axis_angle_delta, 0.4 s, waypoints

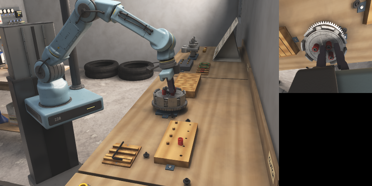R 616 291 103, 16 10 -98, 53 -85 0, 21. Base. Camera 1305 -438 460, -73 59 -35, 64 77 -5

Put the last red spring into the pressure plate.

position: 2.1 -2.0 2.0; rotation: -0.98 -0.18 -0.06 0.5
base: 0.0 0.0 0.0
